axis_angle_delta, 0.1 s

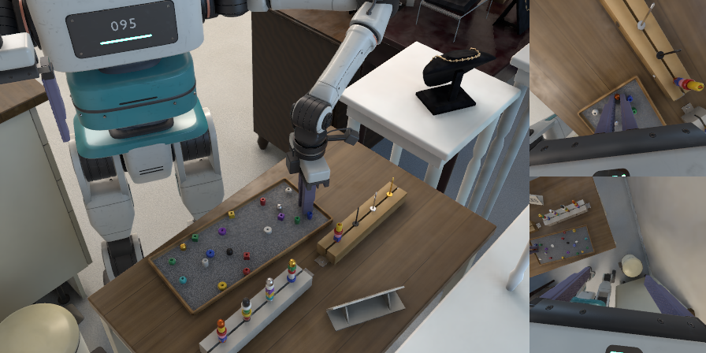R 426 -200 384, 0 0 -100, 0 -100 0, 128. L 385 305 18, 0 0 -100, 100 -5 0, 12. Camera 1153 -35 966, -66 21 -72, 30 95 0

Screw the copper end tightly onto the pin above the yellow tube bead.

right rotation: -0.02 -0.01 -1.00 0.1
left position: 0.0 0.0 1.0; rotation: -0.01 0.00 1.00 0.3; gripper: 0.8
